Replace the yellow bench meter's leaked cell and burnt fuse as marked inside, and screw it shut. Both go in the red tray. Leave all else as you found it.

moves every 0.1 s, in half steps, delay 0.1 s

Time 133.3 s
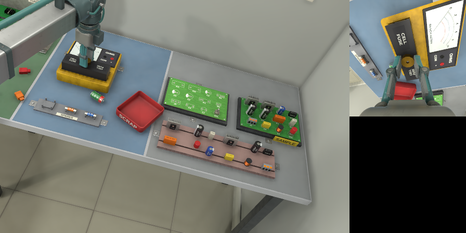C549 R474698465500600500526500596027e464639443

R499498499500366500500
R499498499500366500500
R499498499500366500500
R499498499500366500500
R499498499500366500500
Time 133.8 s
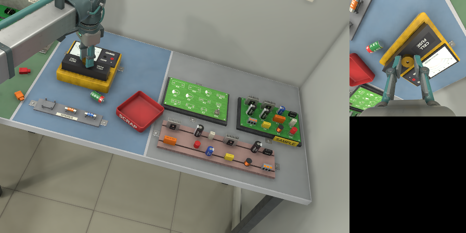C549 R474698465500600500432500573027e464639443

R499498499500364500500
R500498497500364500500
R500498497500366500500
R500498497500366500500
R500498497500366500500
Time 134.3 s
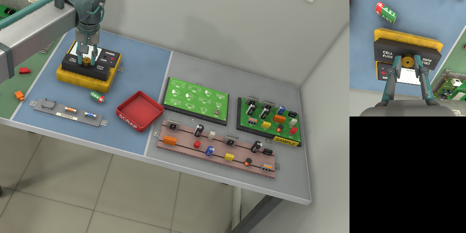C549 R474697465500600500402500481027e463639443

R500498497500366500500
R500498497500366500500
R501496499500366500500
R501496499500364500500
R501496499500364500500
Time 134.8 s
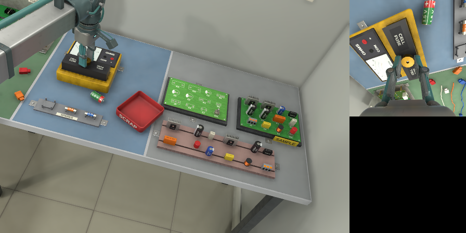C549 R474697465500600500465500406027e463639443

R501496499500366500500
R501496499500370500500
R501496499500384500500
R501496499500404500500
R500496500500440500500
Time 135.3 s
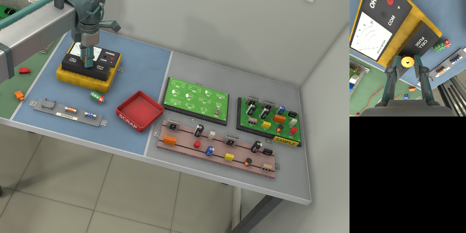C549 R474697465500600500559500419027e463639442

hold
R500496500500492500500
hold
hold
R500496500500502500510
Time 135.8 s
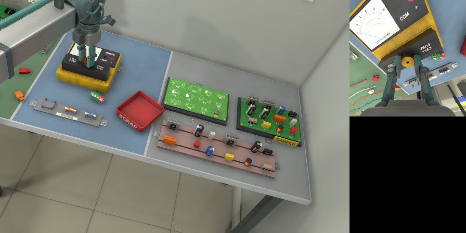C549 R474697465500600500578500437027e463639442

R500496500500510500507
R500498500500532500500
R500502500500558500500
R500502500500588500500
R500500500500610500500
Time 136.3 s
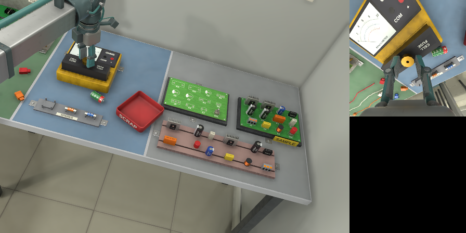C549 R474697465500600500562500421034e463639442

R500502500500624500500
R500502500500630500500
R500502500500630500500
R500500500500630500500
R500500500500630500500
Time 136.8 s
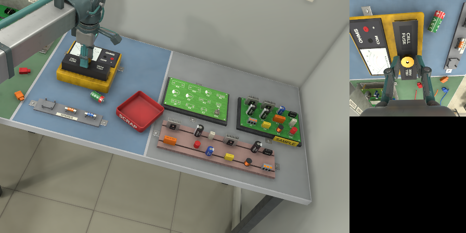C549 R474697465500600500473500404034e463639442

R500500500500630500500
R500500500500630500500
R500502500500630500500
R500502500500630500500
R500502500500630500500
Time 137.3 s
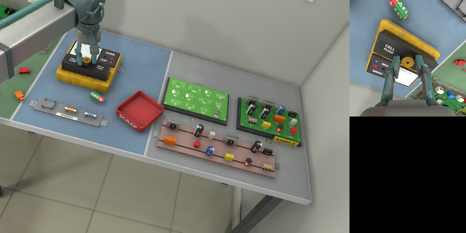C549 R474697465500600500405500469034e463639443

R500500500500630500500
R500500500500632500500
R500500500500632500500
R500500500500630500500
R500500500500630500500
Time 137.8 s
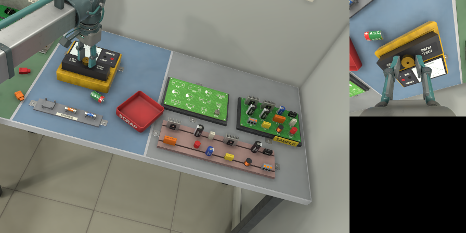C549 R474697465500600500422500563034e463639443

R500502500500630500500
R500502500500630500500
R500502500500630500500
R500500500500630500500
R500500500501630499500
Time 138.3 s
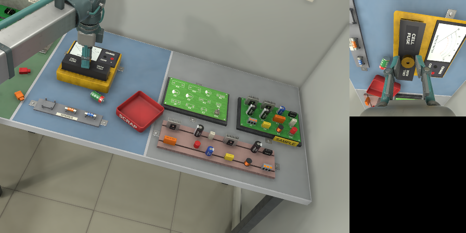C549 R474698465500600500509500600034e463640443

R500500500501630499500
R500500500500628500500
R500500500500614500500
R500502500500592500500
R500500500500558500500
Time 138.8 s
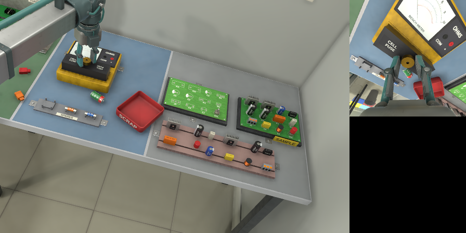C549 R474698465500600500585500552034e463640443

R500500500500526500482
hold
R500500500500492500500
R500500500500468500500
R500500500500442500500
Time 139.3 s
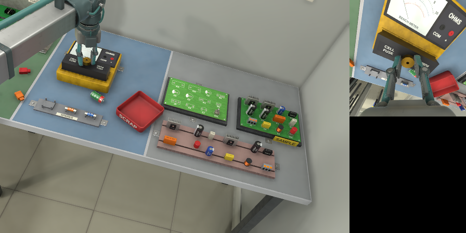C549 R474698465500600500592500538027e463640443

R500500500500410500500
R500500500500388500500
R500500500500376500500
R500500500500372500500
R500500500500370500500
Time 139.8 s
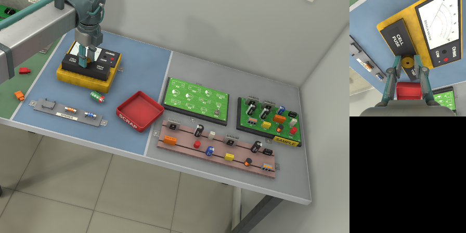C549 R474698465500600500542500591027e463640443

R499500499500370500500
R499500499500370500500
R499500499500370500500
R499498499500368500500
R499498499500368500500
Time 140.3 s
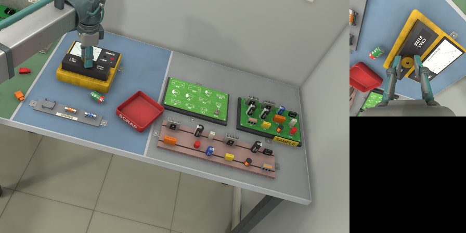C549 R474698465500600500448500585027e463640443

R499498499500370500500
R499498499500370500500
R500498497500370500500
R500498497500370500500
R500498497500370500500
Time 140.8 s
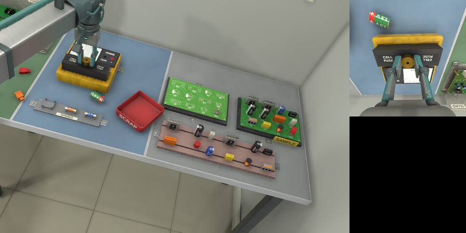C549 R474698465500600500400500503027e463640442

R500498497500370500500
R499498499500370500500
R500498497500370500500
R500498497500368500500
R501498499500368500500
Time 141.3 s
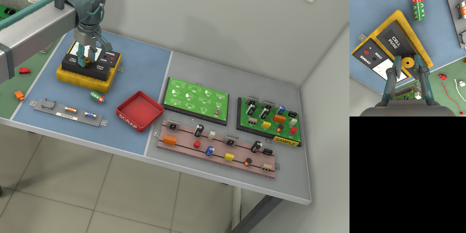C549 R474698465500600500442500419027e463640442

R501498499500370500500
R501498499500370500500
R501496499500370500500
R500496500500372500500
R500496500500386500500
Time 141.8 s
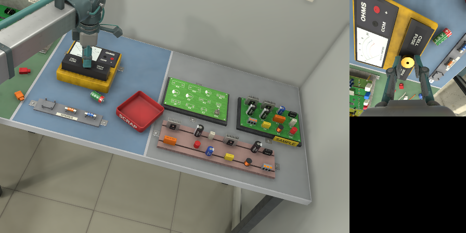C549 R474698465500600500536500407027e463640443

R500496500500408500500
R500496500500442500500
hold
hold
hold
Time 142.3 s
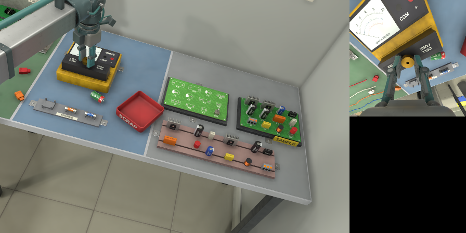C549 R474698465500600500578500437027e463640443

hold
R500496500500502500510
R500496500500510500507
R500496500500532500500
R500500500500558500500
R500502500500588500500
R500502500500610500500
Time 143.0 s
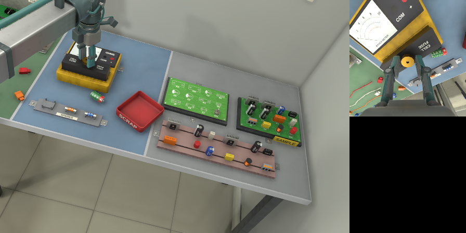C549 R474697465500600500567500426034e463639443

R499500499500624500500
R500502500500630500500
R500502500500630500500
R500500500500630500500
R500500500500630500500
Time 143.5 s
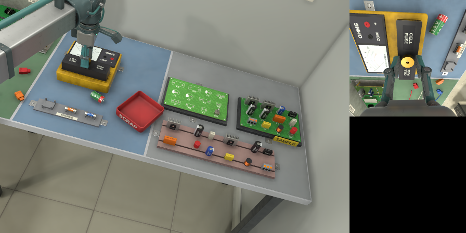C549 R474697465500600500483500401034e463639443

R500500500500630500500
R500500500500630500500
R500500500500630500500
R500500500500630500500
R500500500500630500500
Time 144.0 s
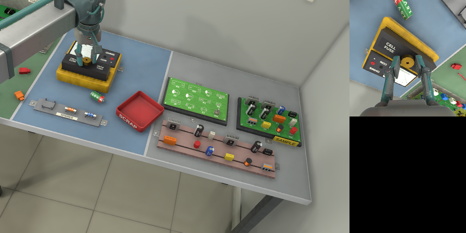C549 R474697465500600500409500460034e463639442

R500500500500630500500
R500500500500630500500
R500500500500632500500
R500502500500632500500
R500502500500630500500
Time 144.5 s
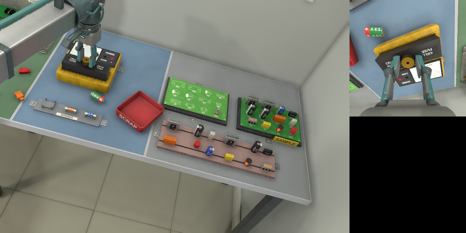C549 R474697465500600500416500554034e463639442

R500500500500630500500
R500500500501630501500
R500500500501630501500
R500500500500630500500
R500500500500630500500
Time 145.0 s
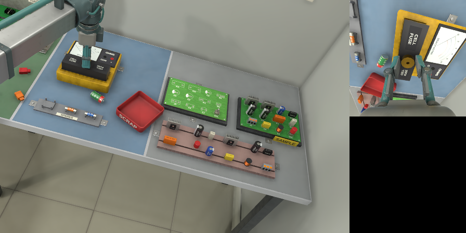C549 R474698465500600500499500600034e463640442

R500500500500630500500
R500500500500628500500
R500500500500614500500
R500500500500592500500
R500500500500558500500
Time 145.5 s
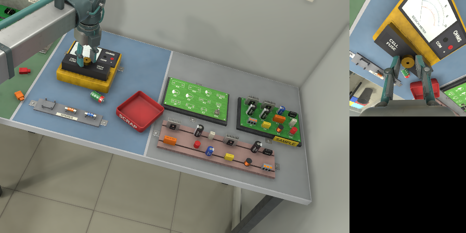C549 R474698465500600500581500558034e463640443

R500500500500526500482
R500500500500504500500
R500500500500492500500
R500500500500468500500
R500500500500442500500
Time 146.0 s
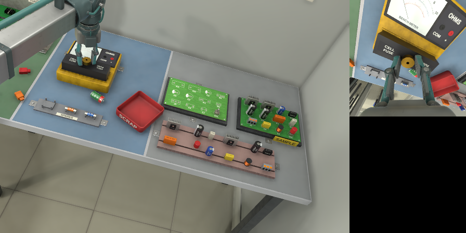C549 R474698465500600500593500538028e463640443

R500500500500412500500
R500500500500390500500
R500500500500376500500
R500500500500370500500
R500500500500370500500
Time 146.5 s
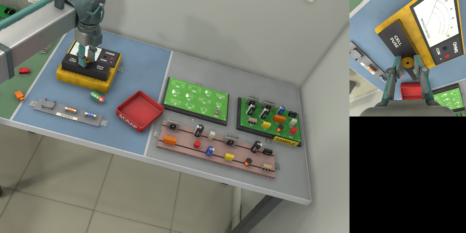C549 R474698465500600500551500586027e463640443

R500500500500370500500
R499500499500370500500
R499500499500370500500
R499500499500370500500
R499498499500370500500
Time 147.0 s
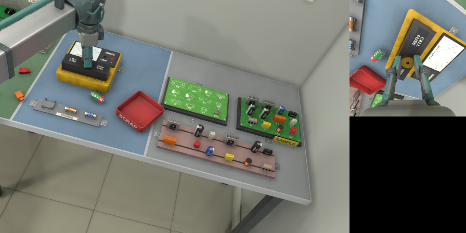C549 R474698465500600500457500590027e463640443

R499498499500368500500
R499498499500368500500
R499498499500370500500
R500498497500370500500
R500498497500370500500
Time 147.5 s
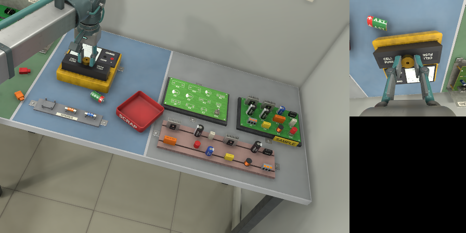C549 R474698465500600500401500513027e463639443

R500498497500370500500
R499498499500370500500
R499498499500370500500
R499498499500368500500
R501498499500368500500
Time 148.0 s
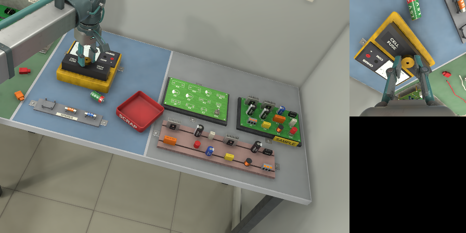C549 R474698465500600500434500425027e463639443

R501498499500370500500
R501498499500370500500
R500498500500370500500
R500496500500372500500
R500496500500388500500
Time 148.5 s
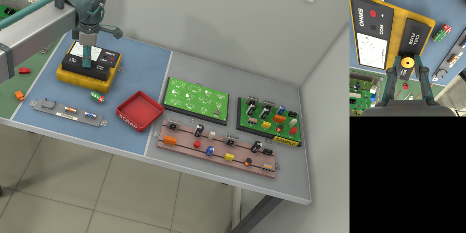C549 R474698465500600500527500404027e463639443

R500496500500408500500
R500496500500442500500
hold
hold
hold
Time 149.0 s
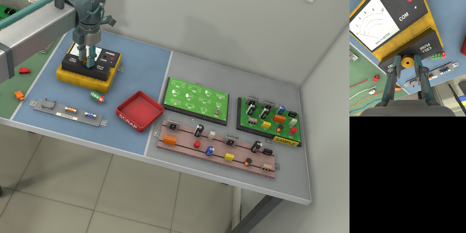C549 R474697465500600500578500437027e463639443

hold
R500496500500502500510
R500496500500510500507
R500496500500530500500
R500502500500556500500
R500502500500586500500
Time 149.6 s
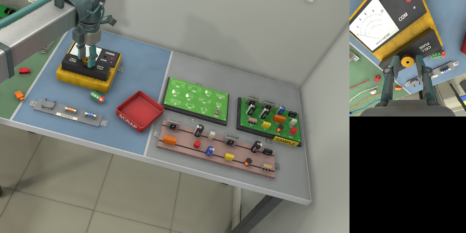C549 R474697465500600500574500432035e463639443

R499502499500608500500
R499500499500622500500
R500500500500626500500
R500500500500628500500
R500500500500628500500
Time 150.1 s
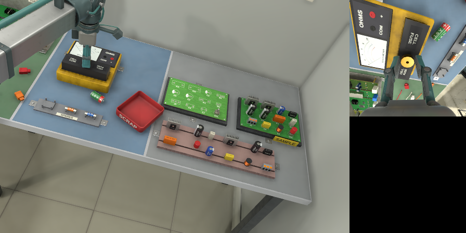C549 R474697465500600500505500400034e463639443

R500500500500628500500
R500502500500628500500
R500502500500626500500
R500502500500626500500
R500500500500626500500
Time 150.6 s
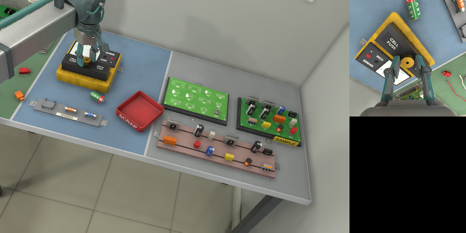C549 R474697465500600500420500440034e463639442

R500500500500628500500
R500500500500628500500
R500500500500628500500
R500500500500628500500
R500500500500628500500
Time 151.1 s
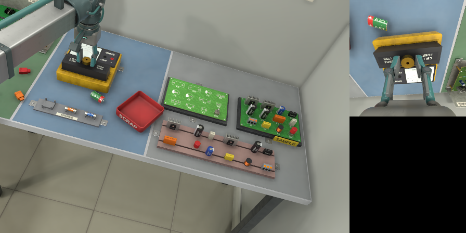C549 R474697465500600500405500531034e463639442

R500500500500628500500
R500500500500626500500
R500500500500626500500
R500500500500628500500
R500500500500628500500
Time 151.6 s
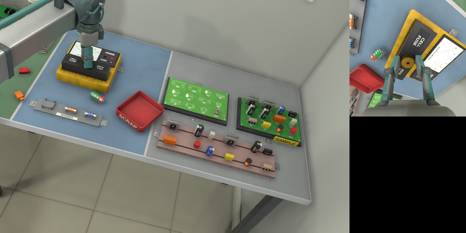C549 R474697465500600500471500596034e463639443

R500500500500624500500
R500500500500610500500
R500500500500590500500
R500500500500556500500
R500500500500526500482
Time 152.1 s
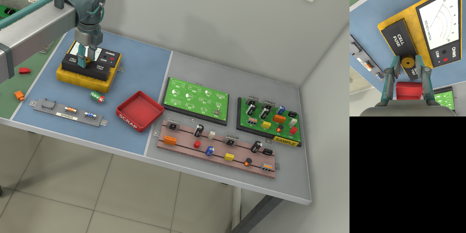C549 R474697465500600500555500583034e463639443

R500500500500504500500
R500500500500492500500
R500500500500468500500
R500500500500442500500
R500500500500408500500
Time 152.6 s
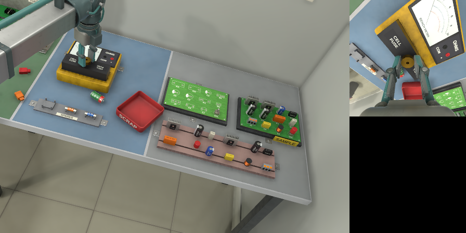C549 R474697465500600500560500580027e463639443

R500500500500384500500
R500500500500370500500
R500500500500366500500
R500500500500366500500
R500500500500366500500
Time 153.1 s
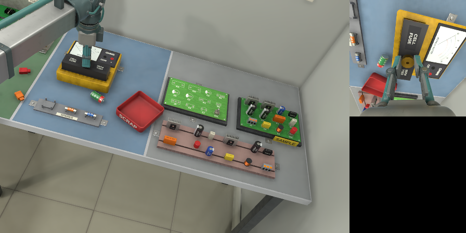C549 R474697465500600500481500598027e463639443

R499500499500366500500
R499500499500366500500
R499500499500364500500
R500498500500364500500
R501498499500364500500
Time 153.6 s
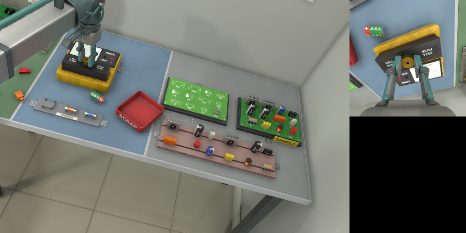C549 R474697465500600500406500535027e463639442

R501498499500366500500
R500498500500366500500
R499498499500366500500
R499498499500364500500
R500498500500364500500
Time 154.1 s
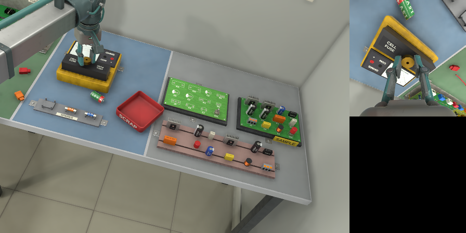C549 R474697465500600500421500439027e463639442

R501498499499364499500
R501498499499366499500
R500498500500366500500
R500498500500368500500
R500498500500382500500
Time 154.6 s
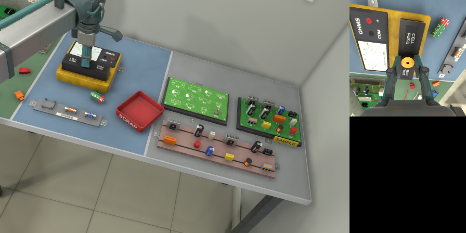C549 R474697465500600500511500401027e463639442

R500498500500404500500
R500498500500440500500
hold
hold
hold
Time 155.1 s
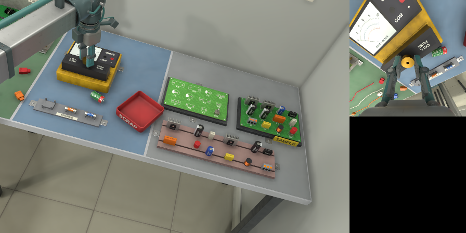C549 R474697465500600500569500427027e464639443

hold
R500488500
R499472499
R498448491500504500500
R497432479500510500500
R492430450500522500500
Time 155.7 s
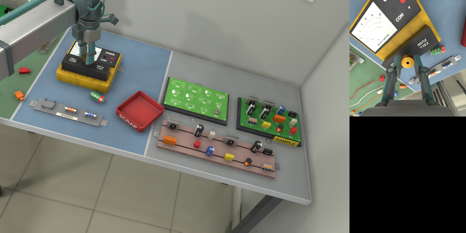C549 R474693465500600500568500427027e463635442

R488444422500532500500
R486486405500540500500
R486528405500542500500
R489572426500542500500
R492598450500540500500
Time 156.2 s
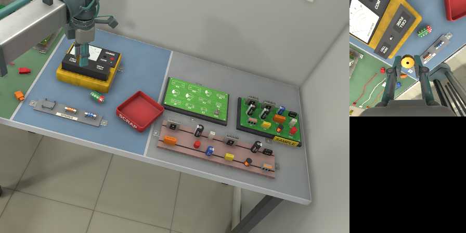C549 R472685449500600500550500413027e461628427

R495610474499530499500
R498606489499520499500
R499590496
R499570499
R500552500
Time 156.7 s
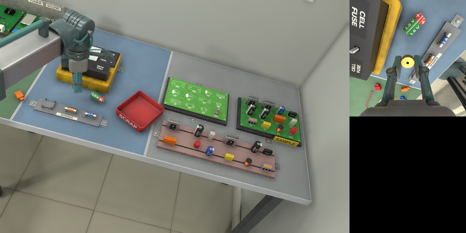C549 R471707442500600500530500405027e459647420

R500538500
R500526500
R500518500
R500512500
R500508500
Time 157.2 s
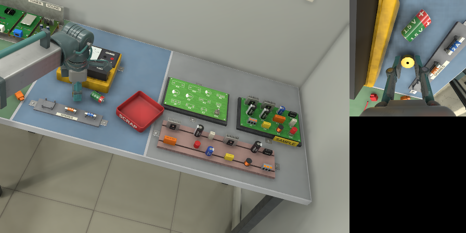C549 R471716442500600500530500405027e459655420

hold
hold
R500502500500500500511
hold
hold
